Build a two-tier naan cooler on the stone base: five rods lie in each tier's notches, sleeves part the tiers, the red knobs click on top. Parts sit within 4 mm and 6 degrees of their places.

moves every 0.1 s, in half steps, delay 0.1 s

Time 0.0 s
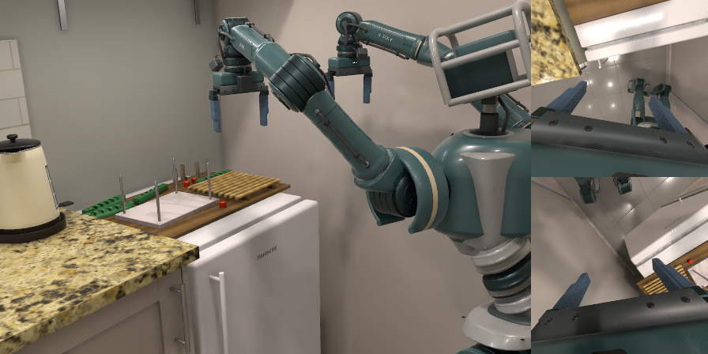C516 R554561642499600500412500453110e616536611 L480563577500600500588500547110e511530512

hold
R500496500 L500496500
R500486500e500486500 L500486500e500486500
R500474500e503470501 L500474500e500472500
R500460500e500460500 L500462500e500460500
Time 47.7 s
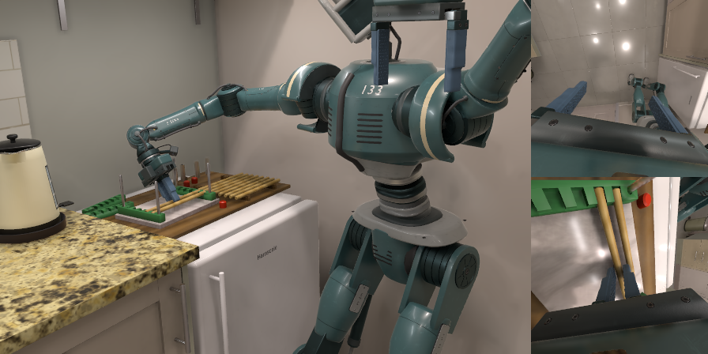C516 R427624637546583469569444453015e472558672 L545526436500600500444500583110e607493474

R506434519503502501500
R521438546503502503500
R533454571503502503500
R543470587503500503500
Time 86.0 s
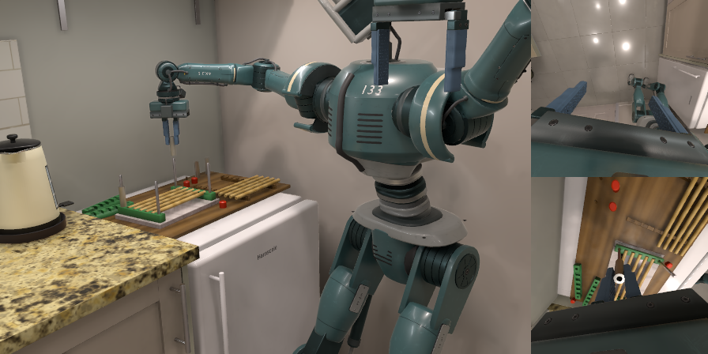C516 R423590672500600500600500492016e496543689 L545526436500600500444500583110e607493474

R500514500
R500518500
R501520502e498508501
R501524502
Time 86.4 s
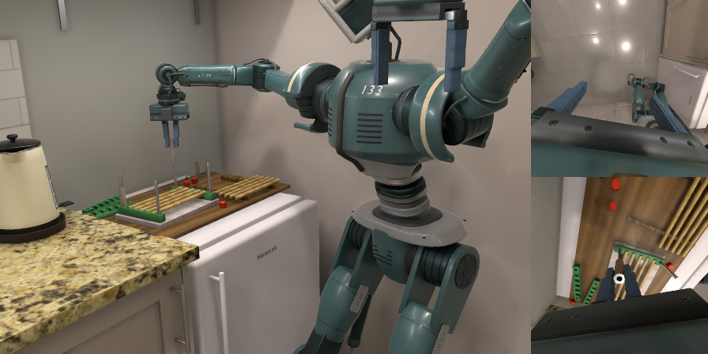C516 R423594673500600500600500492016e496544689 L545526436500600500444500583110e607493474

R500530500
R500546500
R500560500
R500566500
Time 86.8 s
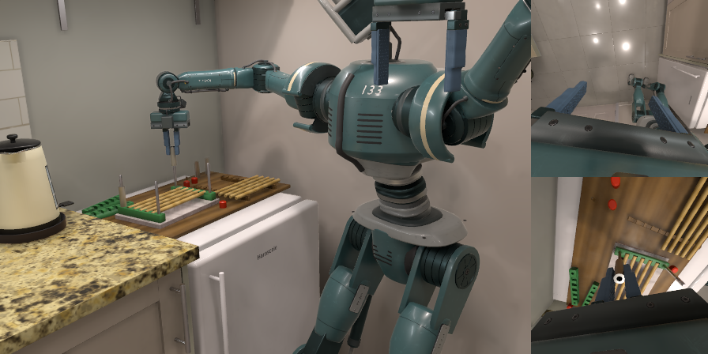C516 R423603673500600501600500492016e496544689 L545526436500600500444500583110e607493474

R500564500
R500550500
R500532500
R500518500
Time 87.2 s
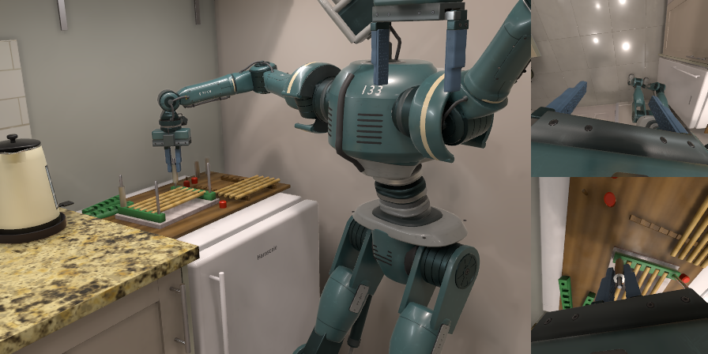C516 R423613673500600500600500492016e495544688 L545526436500600500444500583110e607493474

R500510500500500500511
hold
hold
hold
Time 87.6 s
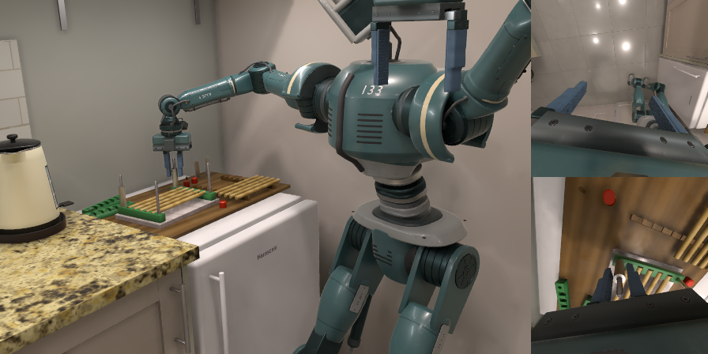C516 R423615673500600500600500492027e495544688 L545526436500600500444500583110e607493474

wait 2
R500484500
R500464500
R500436500
R501420502500500500503
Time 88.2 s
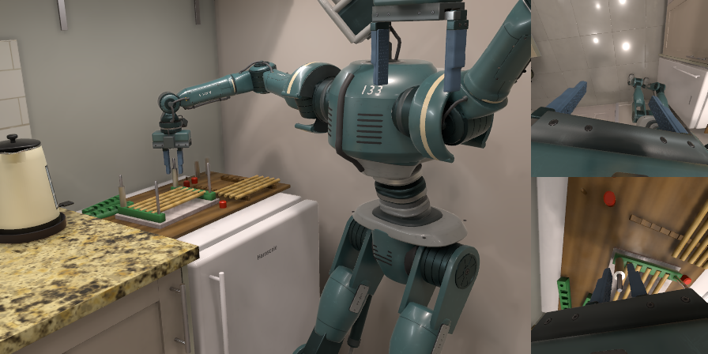C516 R423610673500600500600500493027e496544688 L545526436500600500444500583110e607493474

R502430514e508502504
R506454532
R509480562
R516500587
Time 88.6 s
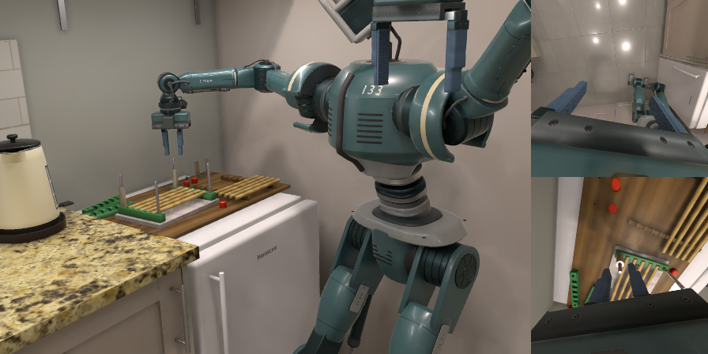C516 R424597677499600500600501492030e499543690 L545526436500600500444500583110e607493474

R518514601
R519520603
R518524601
R518528601
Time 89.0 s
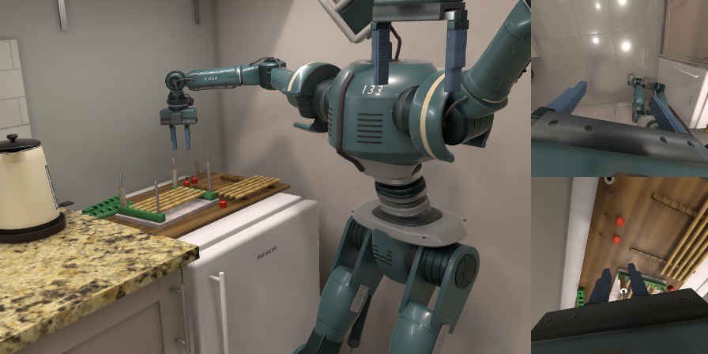C516 R428601701500600500600500493030e503542691 L545526436500600500444500583110e607493474

R517532599e494512500
R517536598e487520498
R516538587
R514540575
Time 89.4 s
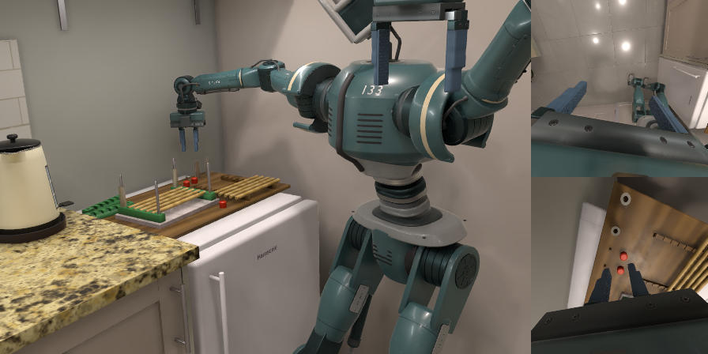C516 R432607719500600500600500492030e500545690 L545526436500600500444500583110e607493474

R508534552
R503526528
R502514512
R501504504
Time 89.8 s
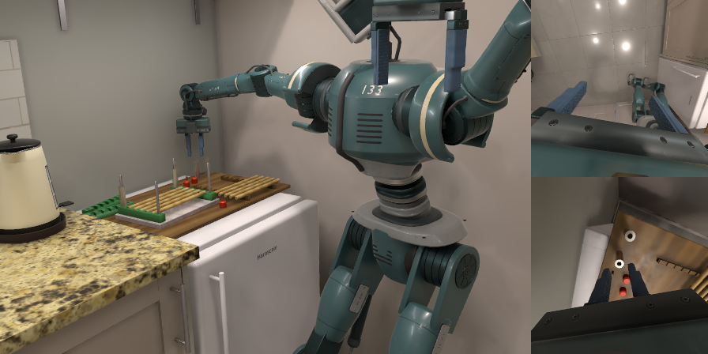C516 R434614729500600500600500493030e496547689 L545526436500600500444500583110e607493474

hold
hold
R500514500
R500526500
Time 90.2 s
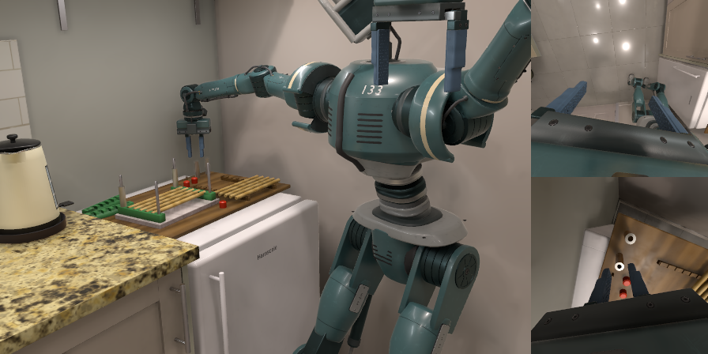C516 R434616729500600501600500492030e496547689 L545526436500600500444500583110e607493474

R499534498
R500534500
R500532500
R500526500
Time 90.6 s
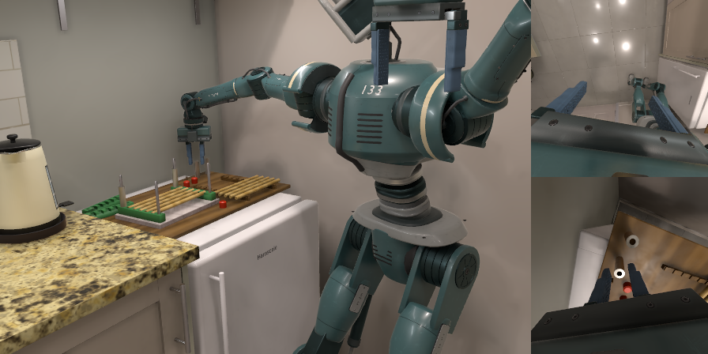C516 R434622729500600501600500493030e494549688 L545526436500600500444500583110e607493474

R498514501
R500504500
hold
R500500500500500500481
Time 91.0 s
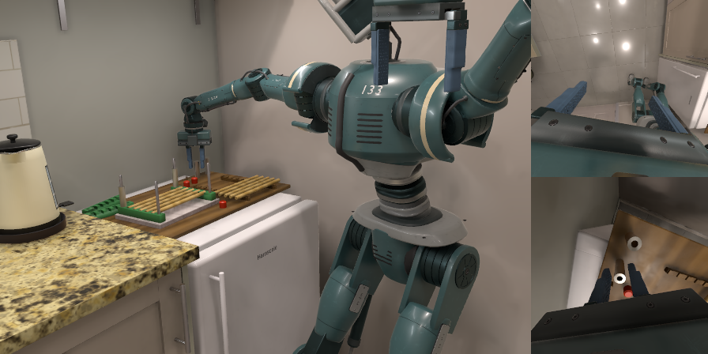C516 R434624729500600501600500493030e493549688 L545526436500600500444500583110e607493474

hold
R500500500
hold
hold
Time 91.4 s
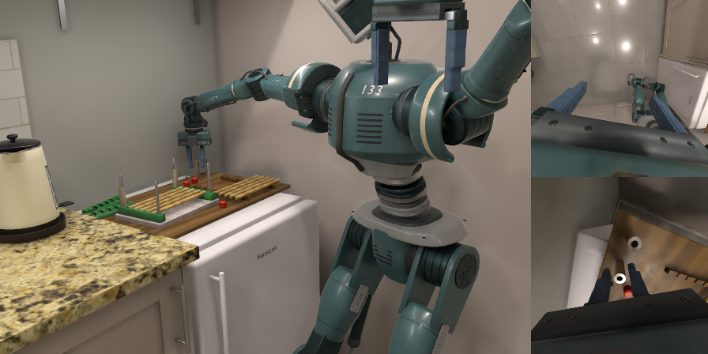C516 R434624729500600501600500493028e493549688 L545526436500600500444500583110e607493474

hold
hold
hold
hold
R500500500500500500494
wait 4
R500484500
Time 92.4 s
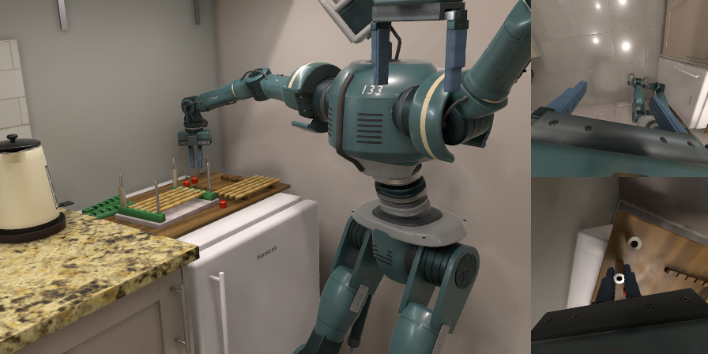C516 R434624729500600501600500493016e493549688 L545526436500600500444500583110e607493474

R499464498
R502446493
R505434482
R512436454e552476519
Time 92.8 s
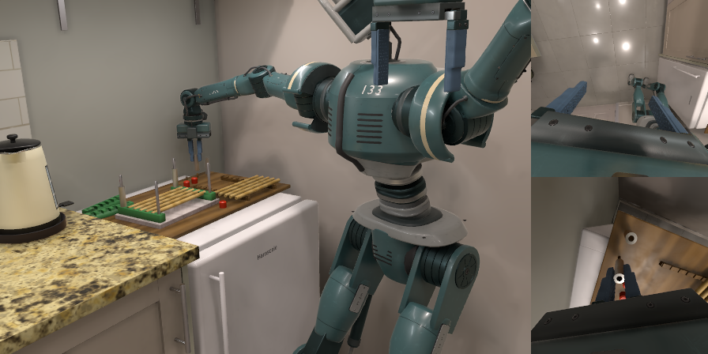C516 R434613727500600501600500493016e498546689 L545526436500600500444500583110e607493474

R518444425e565472519
R523452409e562472516
R523456402e554474510
R524462400e542482507
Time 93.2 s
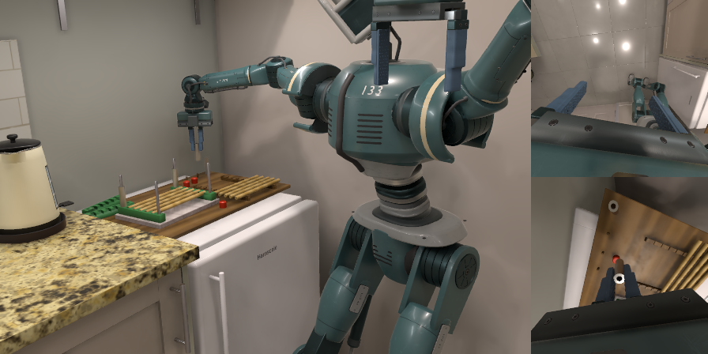C516 R438602710499600501600501493016e511540693 L545526436500600500444500583110e607493474

R524464398e537486505
R524466398e526488502
R526466397e519488500
R526470397e513494500
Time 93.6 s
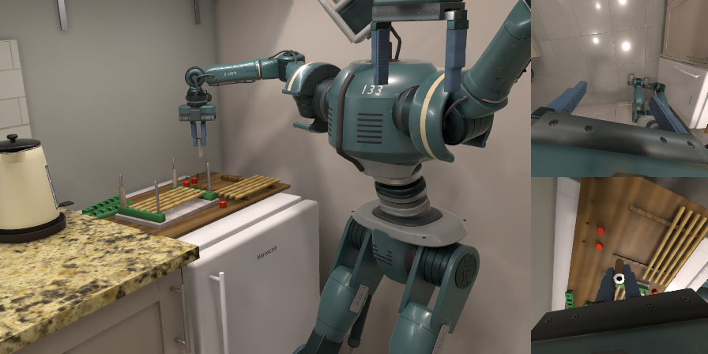C516 R443595688499600501600501493016e518537693 L545526436500600500444500583110e607493474

R525472395
R525474395
R525478395
R523484400
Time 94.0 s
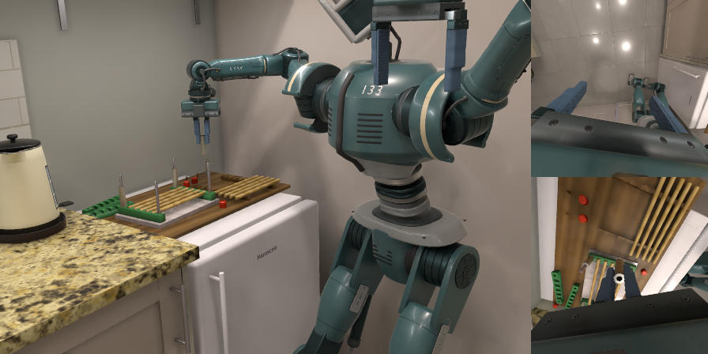C516 R448589667499600501600501492016e518535693 L545526436500600500444500583110e607493474

R520492412e479504499
R515506441e483508499
R509516468e489508499
hold
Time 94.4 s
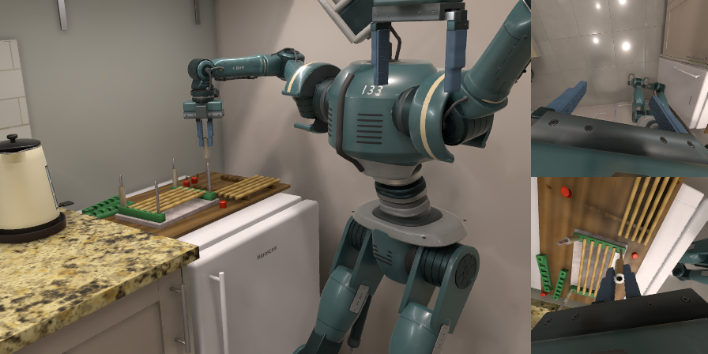C516 R451590653500600501600500492016e515536693 L545526436500600500444500583110e607493474

hold
R500500500
hold
R500502500
R500508500
R500514500
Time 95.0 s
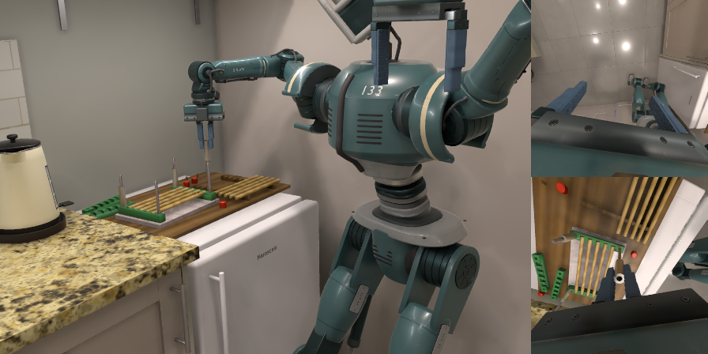C516 R451590653500600500600500492016e515536693 L545526436500600500444500583110e607493474

R500518500
R500520500
R500524500
R500530500
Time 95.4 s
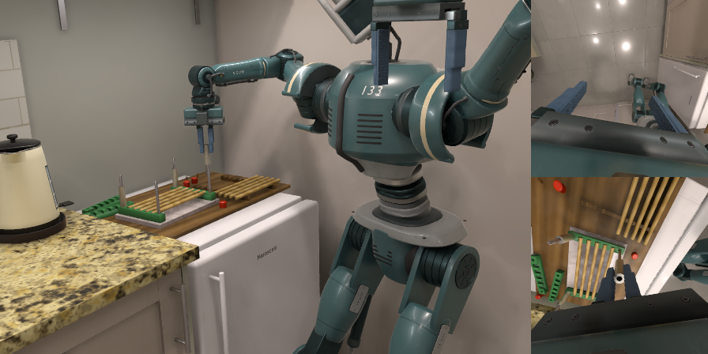C516 R451594653500600500600500492016e515536693 L545526436500600500444500583110e607493474

R500546500
R500560500
R500566500
R500564500
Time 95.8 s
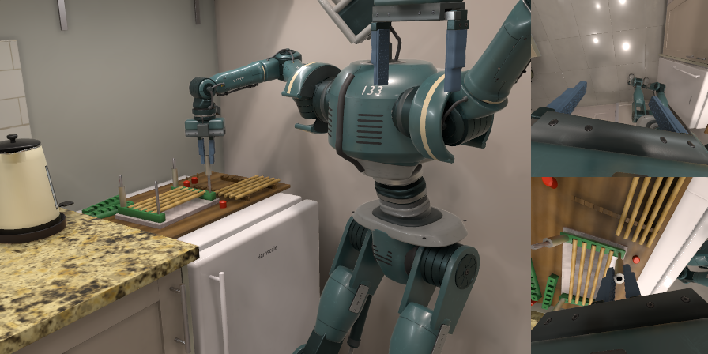C516 R451605653500600500600500493016e513536692 L545526436500600500444500583110e607493474

R500550500500500500500e487508500
R500534500e492508501
R500518500e496506501
R500508500500500500512e498504501
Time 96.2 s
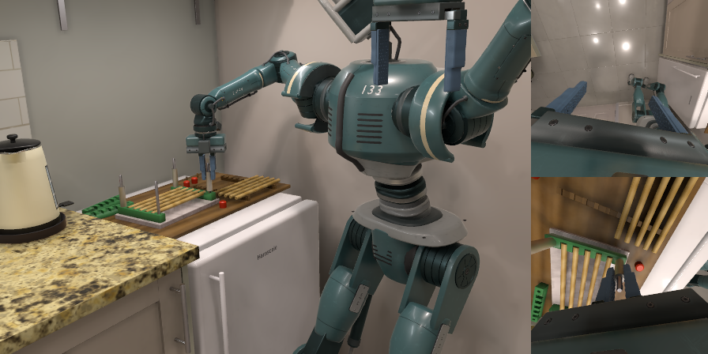C516 R451615653500600500600500493016e511537692 L545526436500600500444500583110e607493474

R500502500
hold
hold
hold
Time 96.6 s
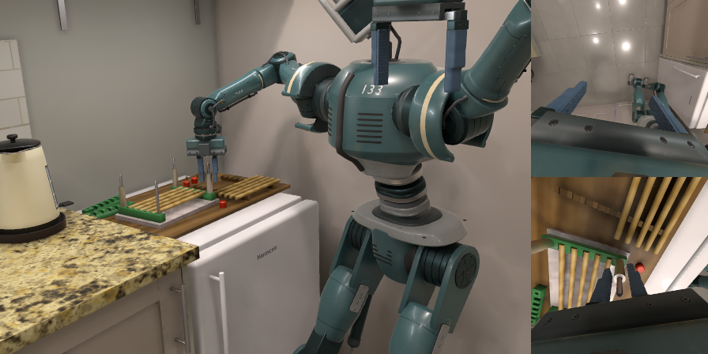C516 R451615653500600500600500493028e511537692 L545526436500600500444500583110e607493474

hold
R500482500
R500460500
R498434501
R499420504500500500503
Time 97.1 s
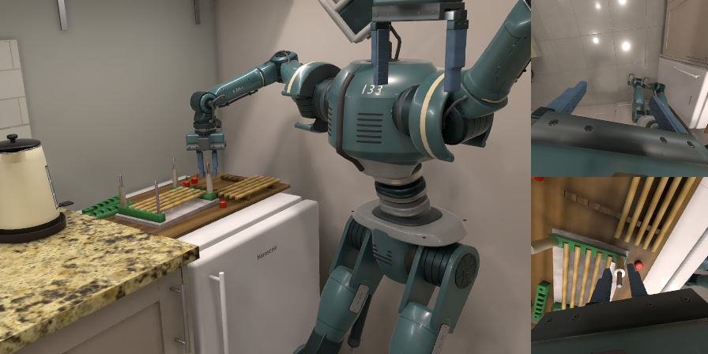C516 R451607653500600500600500493028e513537693 L545526436500600500444500583110e607493474

R499432521
R495456544
R490482573e528500503
R487498597e528502503
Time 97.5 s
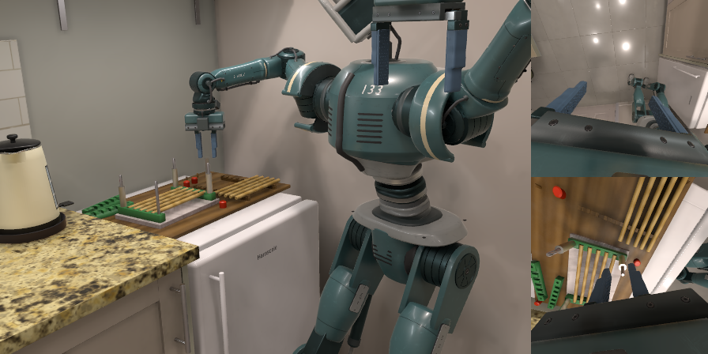C516 R450597662500600500600500493031e518535693 L545526436500600500444500583110e607493474

R487508609e526498502
R487510611e515500501
R487514609e507508502
R487516609
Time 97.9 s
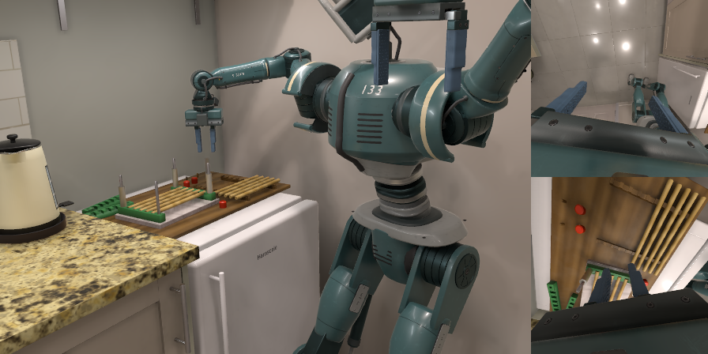C516 R448599685500600500600500493031e522536694 L545526436500600500444500583110e607493474

R487518609
R487520609
R486522607
R486524607e464520499
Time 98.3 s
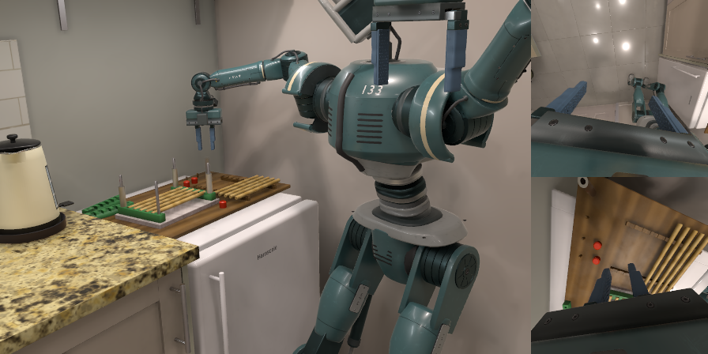C516 R445603708500600500600500493031e518538694 L545526436500600500444500583110e607493474

R486526607e455528498
R486528605e443528493
R486532599e435530487
R488534588e427536483
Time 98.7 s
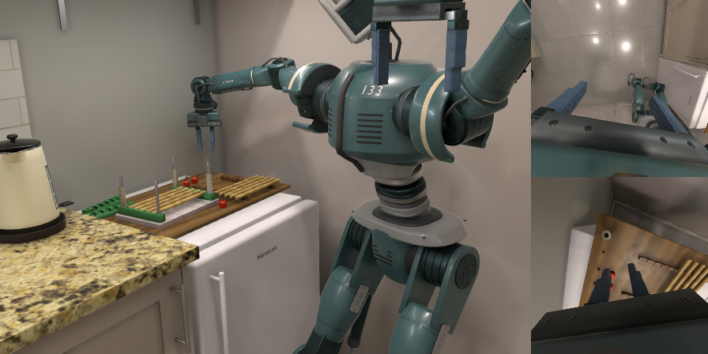C516 R443609731500600500600500493031e506544692 L545526436500600500444500583110e607493474

R490530560
R492524534
R494514514
hold
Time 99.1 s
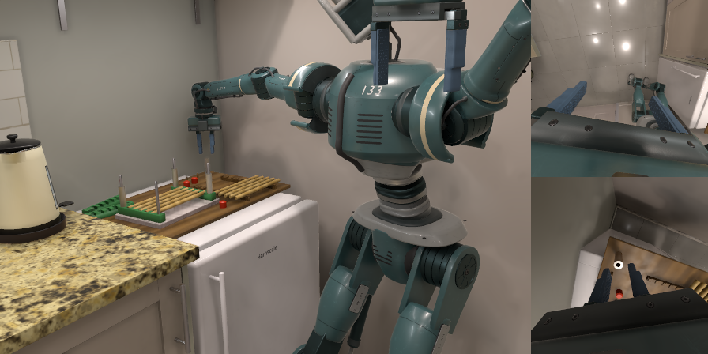C516 R442614740500600500600500493031e496549689 L545526436500600500444500583110e607493474

hold
R500500500
R500502500
R500512500
R500526500
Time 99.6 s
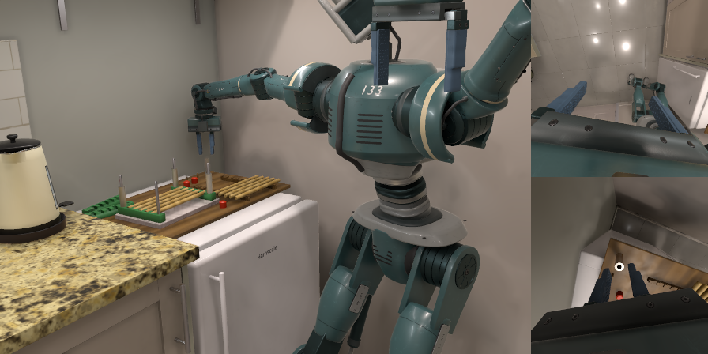C516 R442615740500600501600500493031e496549689 L545526436500600500444500583110e607493474

R498532501
R498534501
R500532500
R502526499
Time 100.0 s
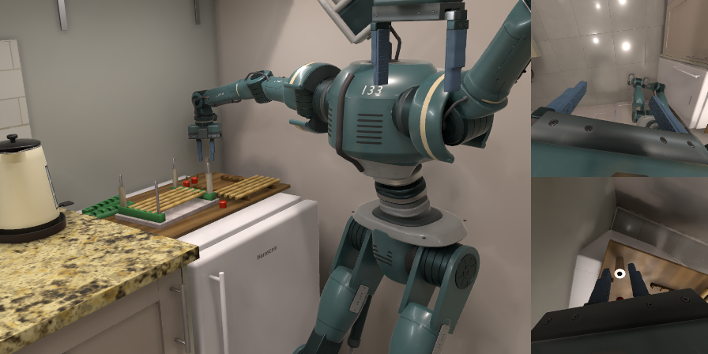C516 R442622740500600500600500493031e494551688 L545526436500600500444500583110e607493474

R500514500
hold
R500500500
R500500500500500500481
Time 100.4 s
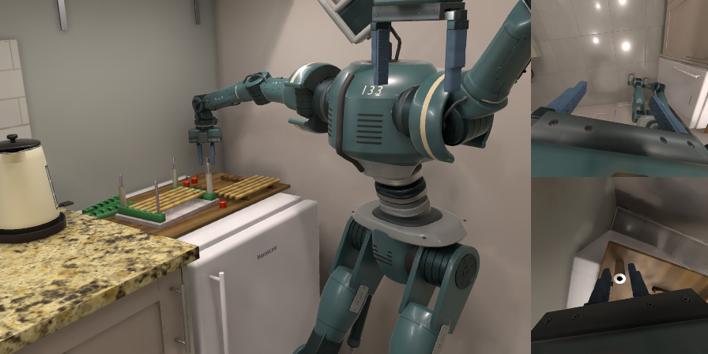C516 R442624740500600500600500493031e493552688 L545526436500600500444500583110e607493474

hold
hold
hold
hold
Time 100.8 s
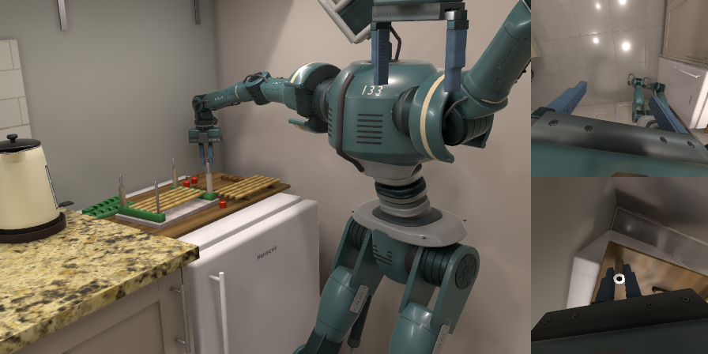C516 R442624740500600501600500493016e493552688 L545526436500600500444500583110e607493474

hold
R500500500500500500493
R500500500500500500504
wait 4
R500482500
R501460497
R501440489
R496428474
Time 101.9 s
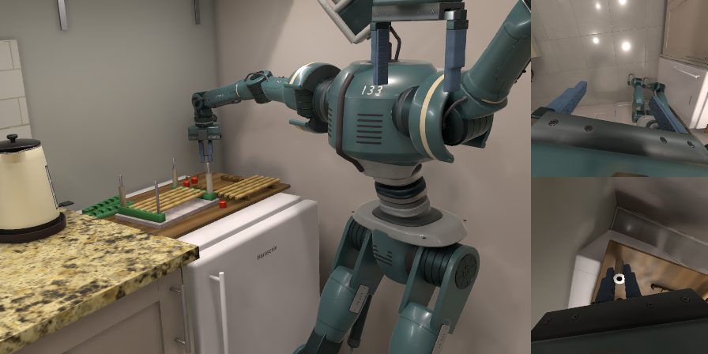C516 R442617739500600501600500493016e497549689 L545526436500600500444500583110e607493474

R490430444
R488442416e555470516
R485452400
R483460394
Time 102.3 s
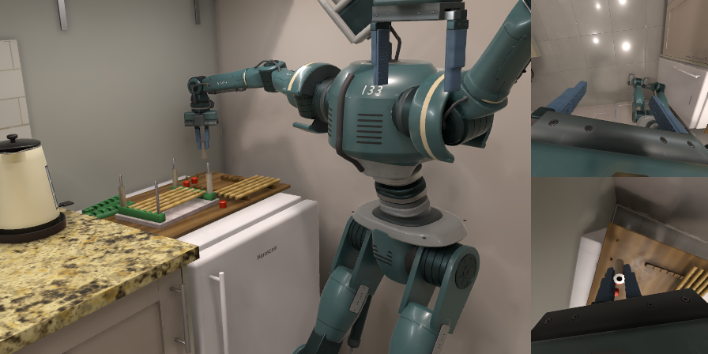C516 R440605726500600501600500493016e507542692 L545526436500600500444500583110e607493474

R483468390
R483472390
R483474390e500498500
R483476390
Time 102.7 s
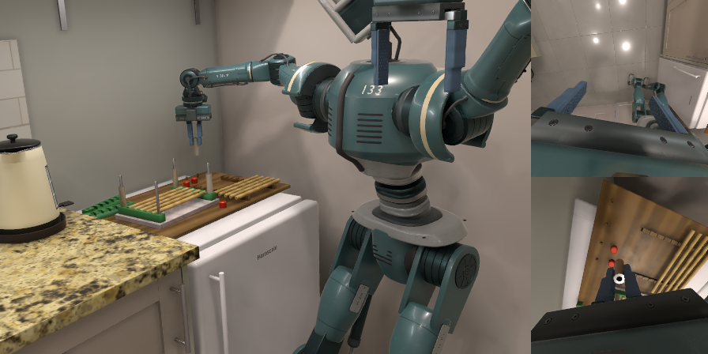C516 R436597703500600501600500493016e510539692 L545526436500600500444500583110e607493474

R483478388
R483478388
R483480388
R483482390
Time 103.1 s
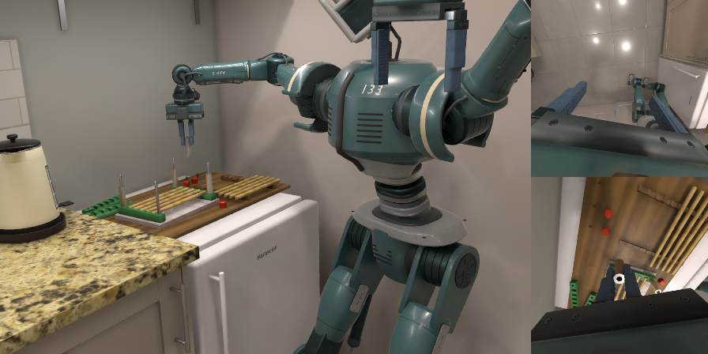C516 R432592677500600501600500493016e505539691 L545526436500600500444500583110e607492474

R483482388e451520486
R483482388e441528481
R483484388
R483488388
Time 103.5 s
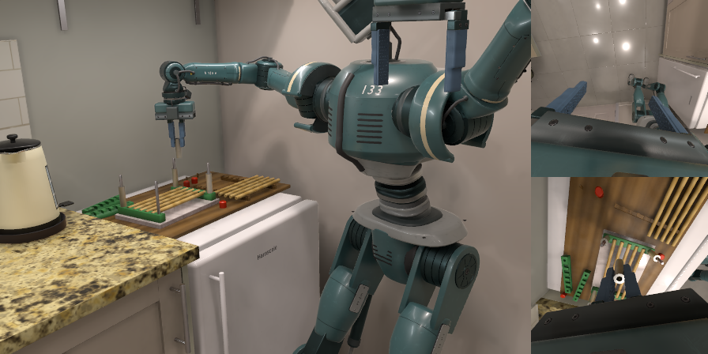C516 R428588653500600501600500493016e493544687 L545526436500600500444500583110e607493474

R483490388
R483490388
R483492388
R483496388
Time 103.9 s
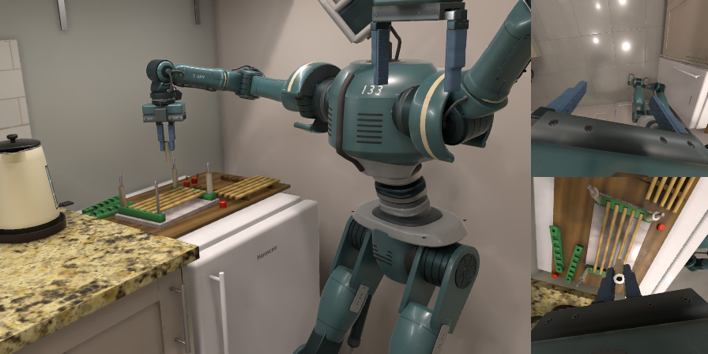C516 R425586632500600500600500493016e477550678 L545526436500600500444500583110e607493474

R485504394
R486512406
R491520438
R494524468
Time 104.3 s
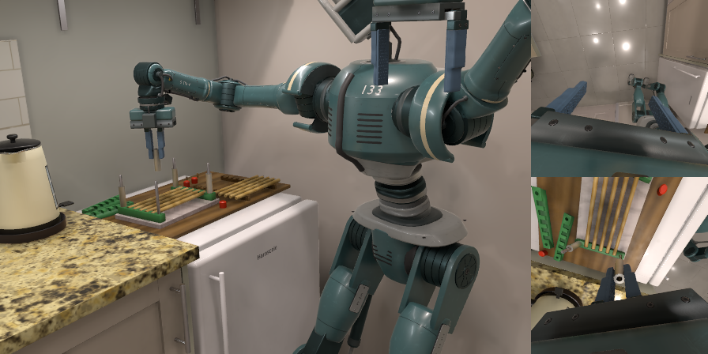C516 R421589610500600501600500493016e466556665 L545526436500600500444500583110e607493474

R499516490
hold
hold
hold
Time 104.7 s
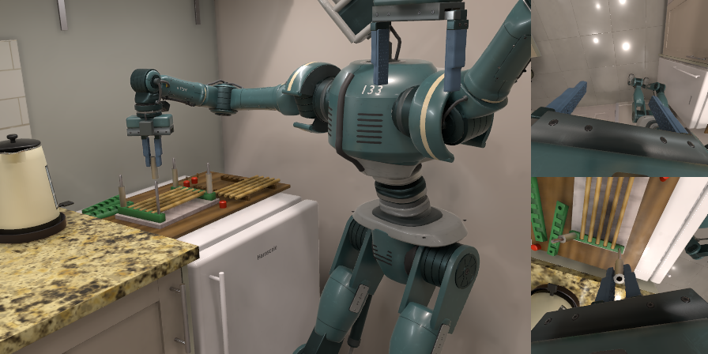C516 R421591608500600500600500493016e465557665 L545526436500600500444500583110e607493474

R501508502
R501514502
R500518500
R500518500
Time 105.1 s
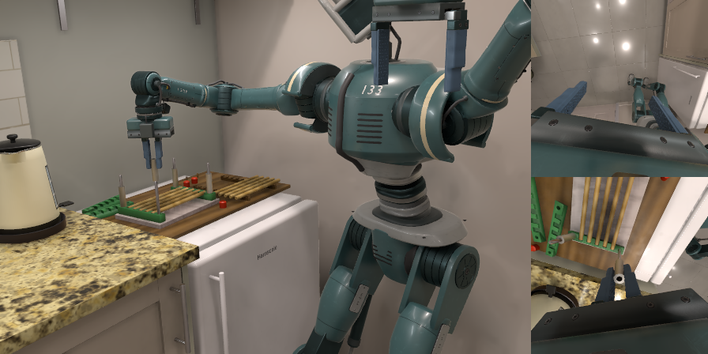C516 R421594608500600500600500493016e466557665 L545526436500600500444500583110e607493474

R500524500
R500532500
R500548500
R500562500
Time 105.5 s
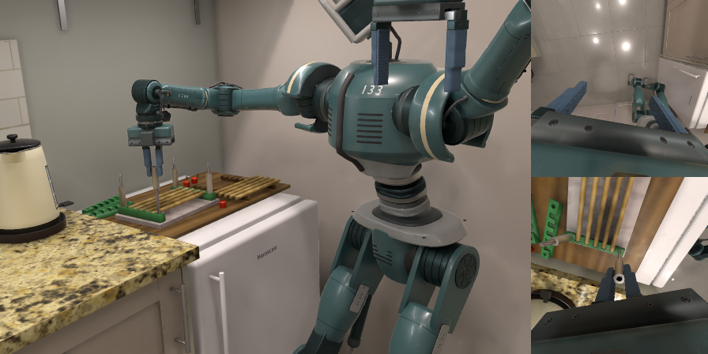C516 R421602609500600500600500493016e467558666 L545526436500600500444500583110e607493474

R500566500
R500562500
R500548500
R500532500
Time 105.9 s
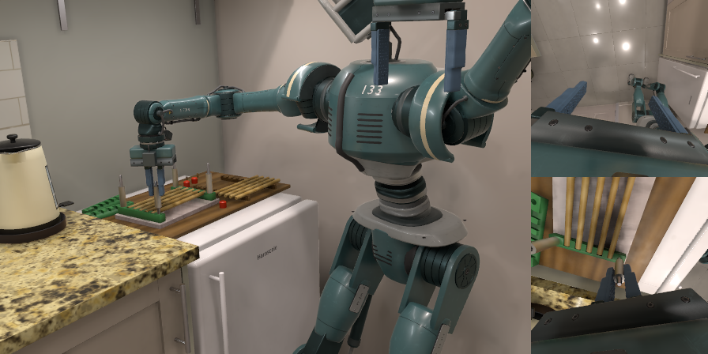C516 R421613609500600500600500493016e468561667 L545526436500600500444500583110e607493474

R500518500
R500510500500500500511
hold
hold
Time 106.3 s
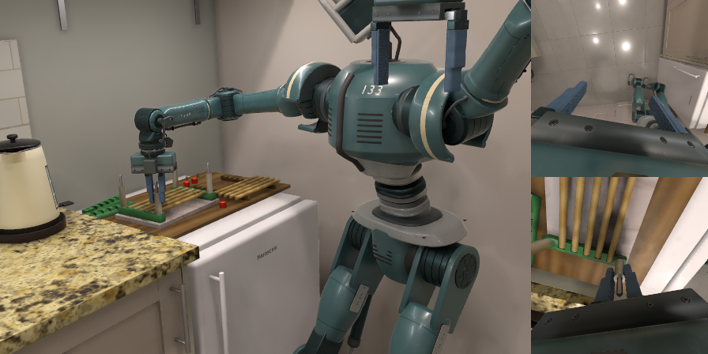C516 R421615609500600500600500493027e468561667 L545526436500600500444500583110e607493474

hold
hold
hold
hold
R500480500
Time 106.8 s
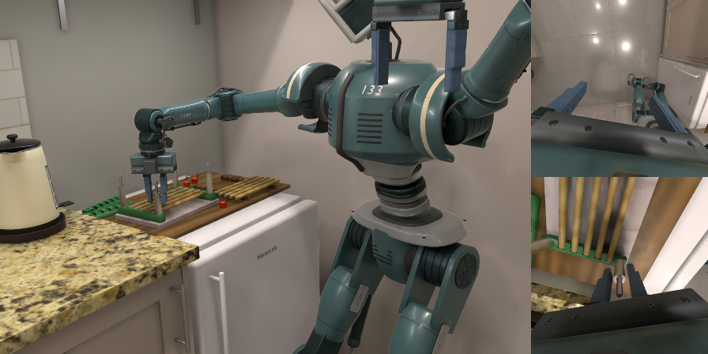C516 R421615609500600500600500493027e468561667 L545526436500600500444500583110e607493474

R500458500
R500428500
R497412503500498500510
R482424516504488499500
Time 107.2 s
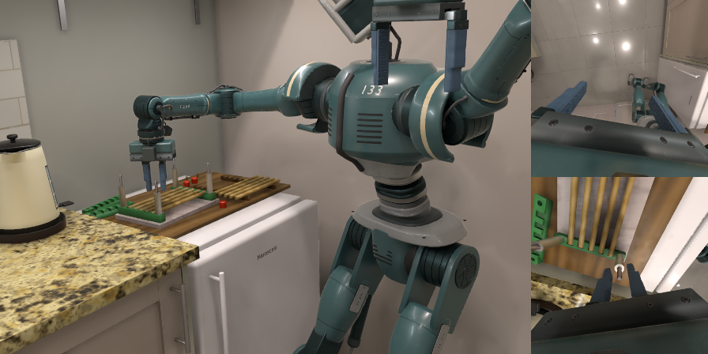C516 R420600609500600500600500494034e467559667 L545526436500600500444500583110e607493474

R467450529508476499500
R456474539511468501500
R450486548511464501500
R448494548511462501500
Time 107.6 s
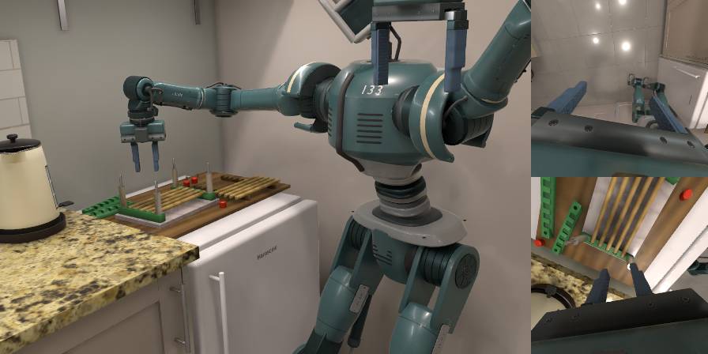C516 R412595617499600507599500514037e465558664 L545526436500600500444500583110e607493474

R448500548511462503500
R448506546512462505500
R448508546510462505500
R448512546510462505500
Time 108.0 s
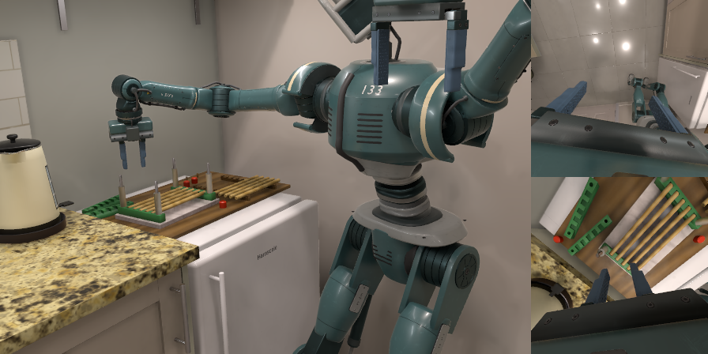C516 R401595627495599513591500541037e463558662 L545526436500600500444500583110e607493474

R446514547511462507500e497492499
R446518547511462507500
R446522547509462508500
R447530544509462508500
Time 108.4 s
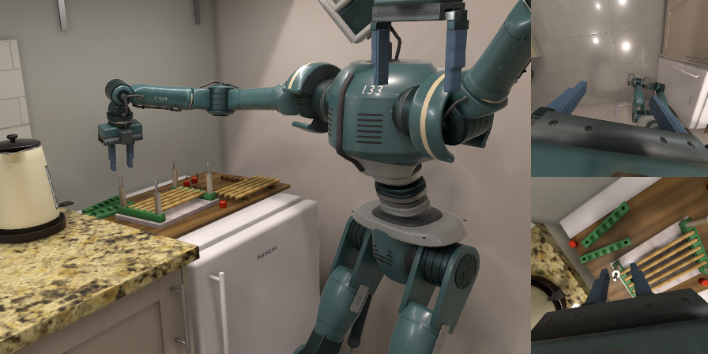C516 R390599637486597518576499564037e463557662 L545526436500600500444500583110e607493474

R447536544507462510500
R447546544507462510500
R449556544507462510500
R455570536505468509500
